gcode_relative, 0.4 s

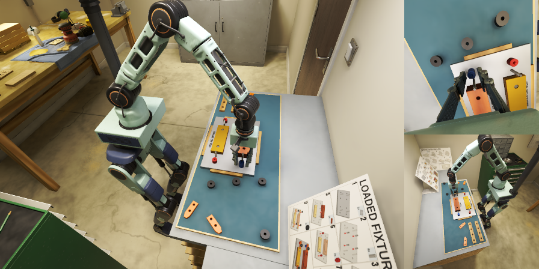R 517 -62 61, 0 0 -100, -100 0 0, 34. Base. Camera 549 -608 786, -23 66 -72, 96 25 -8

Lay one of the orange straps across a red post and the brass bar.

G91 G1 X-4.1 Y-6.7 Z30.8 A-0.1 B-0.1 C-1.0 S39.7
